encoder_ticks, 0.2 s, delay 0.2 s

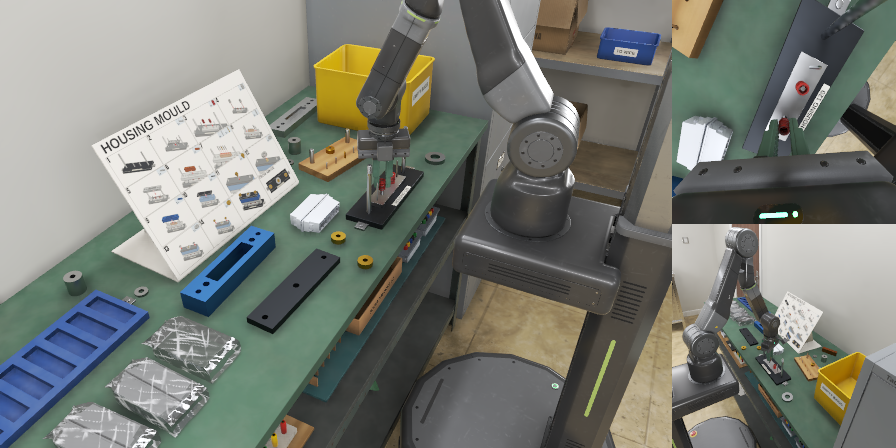R joints -7 37 119 0 24 -113, 388 -26 60, 0 0 -100, -87 -49 0, 14. Torso joints 520. Base. Camera -60 1014 761, 39 -71 -59, -88 -47 -2
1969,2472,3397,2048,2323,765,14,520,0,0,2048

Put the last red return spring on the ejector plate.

1969,2497,3398,2049,2296,764,0,520,0,0,2048
